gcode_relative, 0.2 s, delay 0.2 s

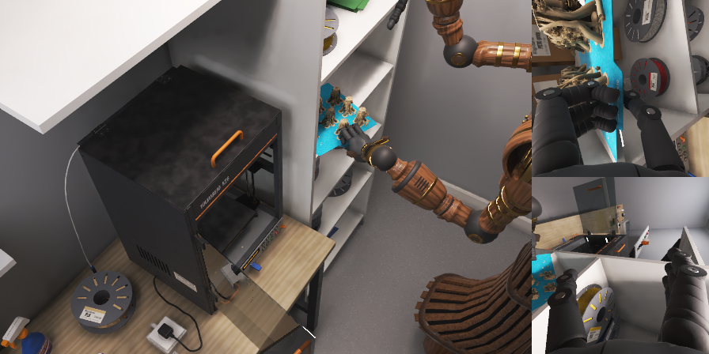R 578 72 865, 11 90 -41, 6 41 91, 126, tips 0 -75 145, 23 74 147, 0 74 147, -23 74 147. L 636 103 348, 75 -44 -50, -43 25 -87, 0, tips 0 -1 145, 23 -11 108, 0 -11 108, -23 -11 108. Camera 143 1211 1611, 38 -51 -77, -82 -57 -3

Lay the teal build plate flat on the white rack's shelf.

T1 G91 G1 X0.3 Y0.3 Z0.3
T2 G91 G1 X-13.2 Y6.7 Z0.2 A-0.1 B-0.5 C-0.1 S0.0
